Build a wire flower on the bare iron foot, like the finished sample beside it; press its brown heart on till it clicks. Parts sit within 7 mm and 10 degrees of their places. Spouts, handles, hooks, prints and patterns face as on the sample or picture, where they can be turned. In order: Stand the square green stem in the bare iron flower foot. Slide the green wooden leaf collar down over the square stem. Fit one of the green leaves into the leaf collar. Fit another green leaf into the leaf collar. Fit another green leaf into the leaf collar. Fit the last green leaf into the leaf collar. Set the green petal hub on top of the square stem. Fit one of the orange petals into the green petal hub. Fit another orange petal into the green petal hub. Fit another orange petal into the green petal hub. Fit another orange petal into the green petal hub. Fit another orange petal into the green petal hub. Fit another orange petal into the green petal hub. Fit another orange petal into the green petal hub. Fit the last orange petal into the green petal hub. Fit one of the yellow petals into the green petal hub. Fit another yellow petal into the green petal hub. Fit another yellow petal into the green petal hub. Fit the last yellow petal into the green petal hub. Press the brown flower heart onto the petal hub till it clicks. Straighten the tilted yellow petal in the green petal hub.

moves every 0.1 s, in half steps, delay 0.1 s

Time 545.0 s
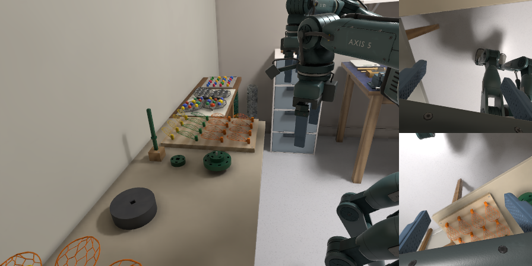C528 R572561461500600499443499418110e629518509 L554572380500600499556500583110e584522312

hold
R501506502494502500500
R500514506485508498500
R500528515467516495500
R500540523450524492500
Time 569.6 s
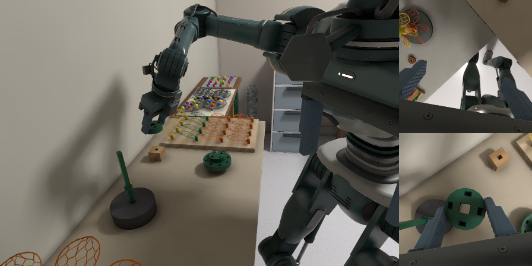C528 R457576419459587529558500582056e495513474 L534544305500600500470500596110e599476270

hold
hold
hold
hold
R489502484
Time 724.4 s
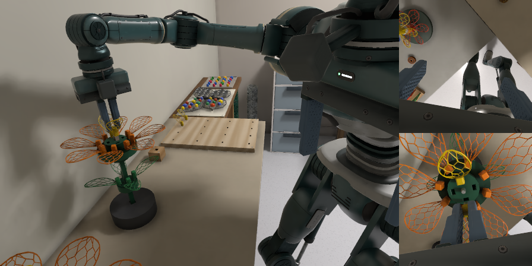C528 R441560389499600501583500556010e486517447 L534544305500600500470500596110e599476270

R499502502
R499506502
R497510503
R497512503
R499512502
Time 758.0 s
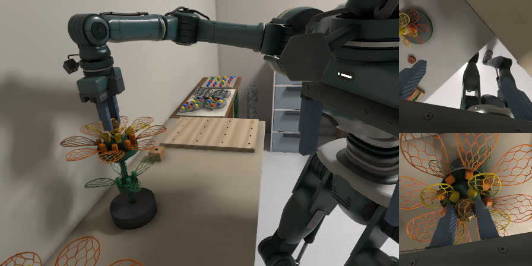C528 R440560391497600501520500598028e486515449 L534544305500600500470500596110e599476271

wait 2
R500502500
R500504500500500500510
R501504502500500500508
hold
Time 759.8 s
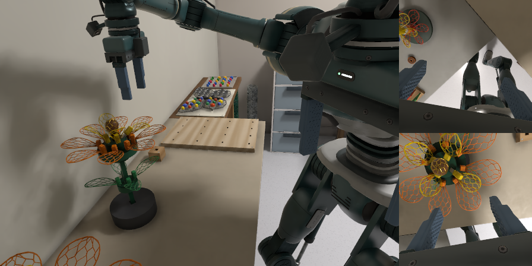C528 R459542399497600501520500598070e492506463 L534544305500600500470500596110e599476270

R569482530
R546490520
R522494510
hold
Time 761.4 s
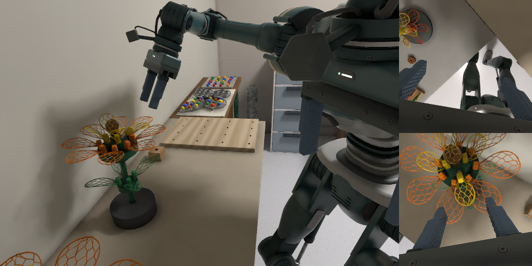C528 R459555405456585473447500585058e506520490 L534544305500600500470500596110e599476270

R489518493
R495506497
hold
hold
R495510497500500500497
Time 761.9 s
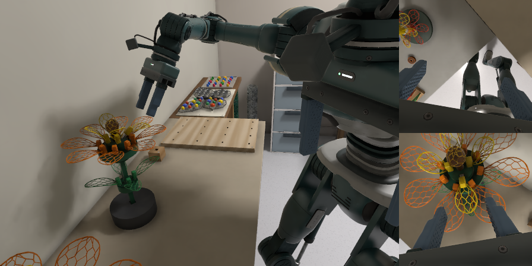C528 R458558404455584471445500584058e506521490 L534544305500600500470500596110e599476270

R489522493499500498496
R487526491
R487524491502500499497
R489520493
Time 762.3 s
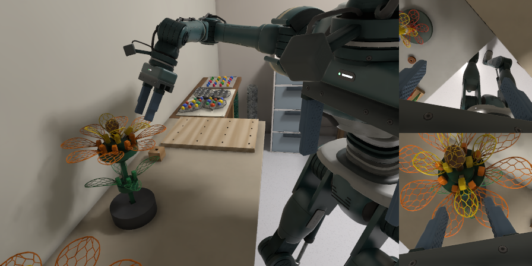C528 R456561403456585471445500584054e505522489 L534544305500600500470500596110e599476270

R492516494
R493514496
R493514496
R495510497
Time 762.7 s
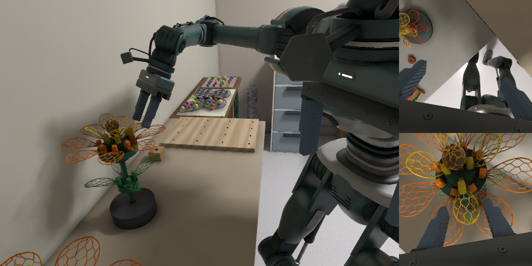C528 R454566401456585472445499584051e503524487 L534544305500600500470500596110e599476270

hold
hold
R500498500500500500497
R500500500500500500496
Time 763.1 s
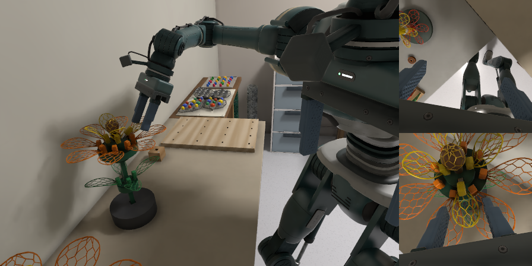C528 R453566401456585472445499584051e503524487 L534544305500600500470500596110e599476270

hold
R500500500500500500497
hold
R500500500500500500497
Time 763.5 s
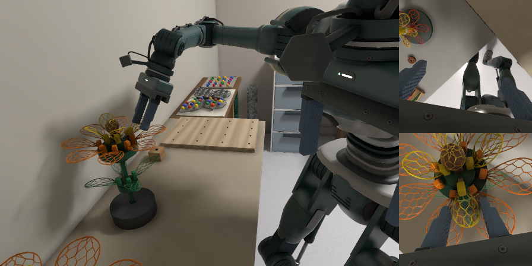C528 R453566401456585472445499584044e503524487 L534544305500600500470500596110e599476270

hold
R500500500500500500497
hold
R500500500500500500497
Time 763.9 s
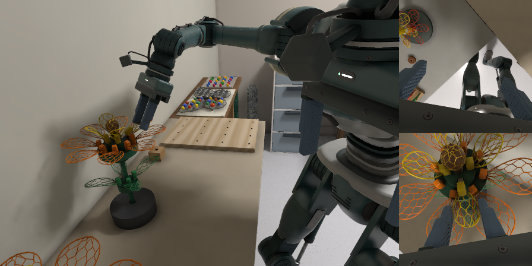C528 R453566401456585472445499584038e503524487 L534544305500600500470500596110e599476270

hold
hold
R500500500500500500496
R500500500500500500509
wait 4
R500498500501500496500
R500496500505500490500
R498494499511500486500
R498494499512500484500
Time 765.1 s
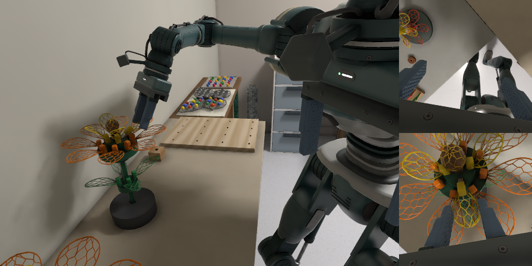C528 R453566401460588474445500584038e502523486 L534544305500600500470500596110e599476270

R498494499510500485500e484480475
R498494499511500486500
R498494499511500486500
R497494497510500485500
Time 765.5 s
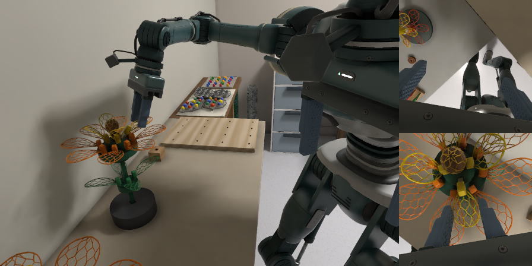C528 R453564401470593481445499583038e498520480 L534544305500600500470500596110e599476270

R495494497511500486500
R496494499509500487500
R498494499509502487500
R497496497511502486500
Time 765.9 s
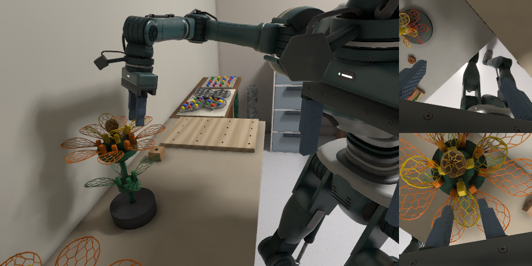C528 R452563400481598488445500584038e494517473 L534544305500600500470500596110e599476271

R495496497511500486500
R495496497510500485500
R495496497508500485500
R497496497509500487500
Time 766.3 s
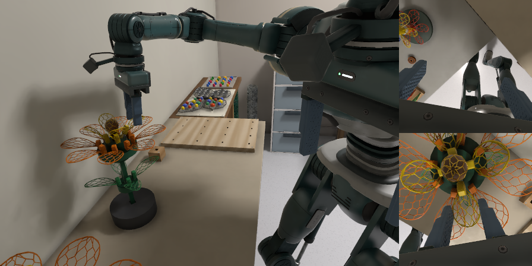C528 R451562399492600495445500584038e491516466 L534544305500600500470500596110e599476271

R495496497511500486500
R495496497511500486500
R495496497509500487500
R497498497509500487500
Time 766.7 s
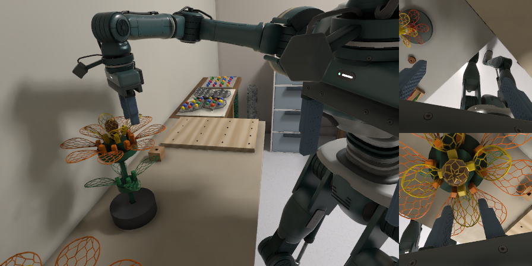C528 R450561399501600502445499584038e489515461 L534544305500600500470500596110e599476271

R497498497507500489500
hold
hold
hold
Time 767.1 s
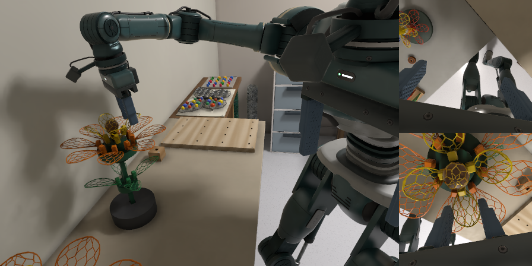C528 R450560398507600506445499583038e488515456 L534544305500600500470500596110e599476270

hold
R498500499505500494500
R495500497507500489500
R493500496511500486500
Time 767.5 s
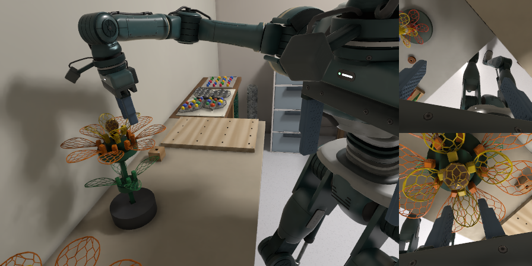C528 R449560398511599508445499583038e487515453 L534544305500600500470500596110e599476270

R494500495511500486500
R494500495510500485500
R494502495510500485500
R494506495509500487500
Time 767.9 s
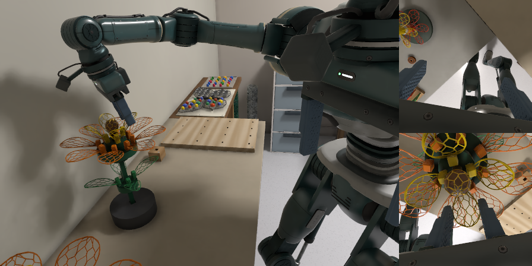C528 R448560397522596515445499583038e486515444 L534544305500600500470500596110e599476270

R495506497507500489500
R498504499505500494500
hold
hold
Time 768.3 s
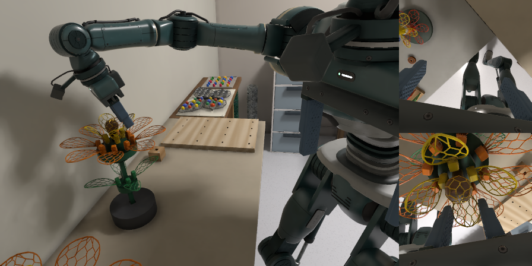C528 R447561397527594519445499583038e485516439 L534544305500600500470500596110e599476270

hold
R500500500500500500510
hold
hold
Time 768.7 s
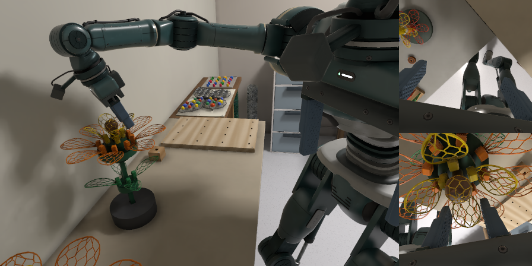C528 R447561397527595519445499583048e485516439 L534544305500600500470500596110e599476270

hold
R501498502
R502484501496500507500
R505470503489500514518e508476541
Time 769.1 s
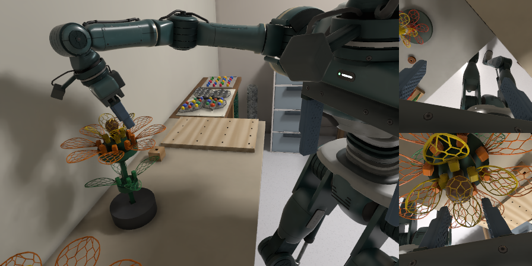C528 R447560397525595518445499583048e485515440 L534544305500600500470500596110e599476270

R510462505487502519500
R519462509487504520500
R544468514485508521500
R569476523485512521500
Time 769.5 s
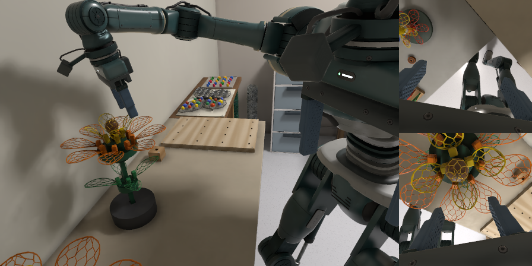C528 R452553399511599508447499585066e488511454 L534544305500600500470500596110e599476270

R586480531485514521500e539492605
R593482531486516523500e545492597
R596482530486516523500e549494590
R597482532488516522500
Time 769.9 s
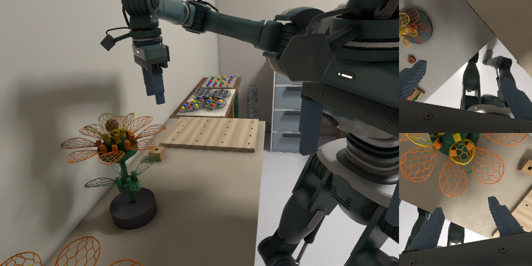C528 R472549405494600498457499590066e498509476 L534544305500600500470500596110e599477270

R593482531490516522500
R586484529490516522500
R565488522492512515500
R542492517497508509500
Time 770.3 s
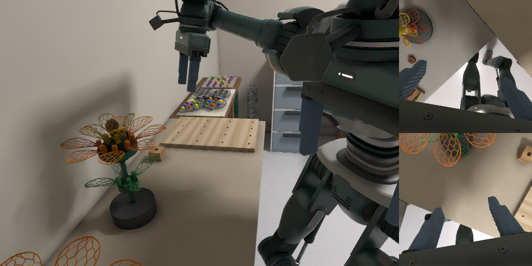C528 R489546411477597492467500594066e507510488 L534544305500600500470500596110e599476270

R521496508499504504500
hold
hold
hold
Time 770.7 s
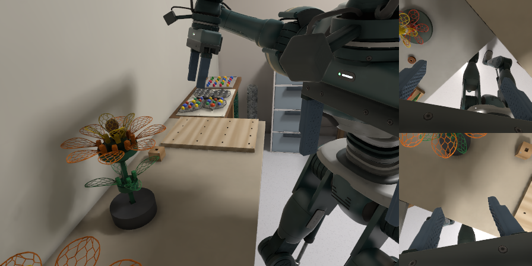C528 R492545412475597492469500595066e508510489 L534544305500600500470500596110e599476270

hold
hold
hold
hold
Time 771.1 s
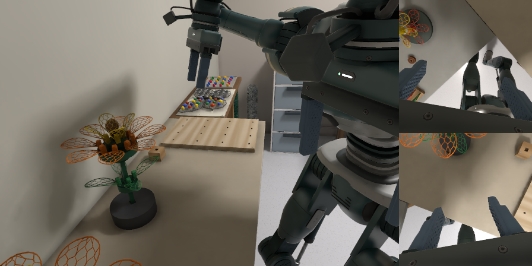C528 R492545412475597492469500595066e508510489 L534544305500600500470500596110e599476271

hold
hold
hold
hold
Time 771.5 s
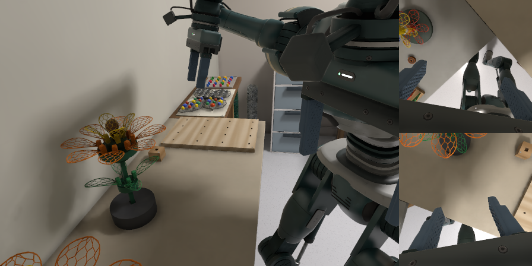C528 R492545412475597492469500595066e508510489 L534544305500600500470500596110e599476271

done
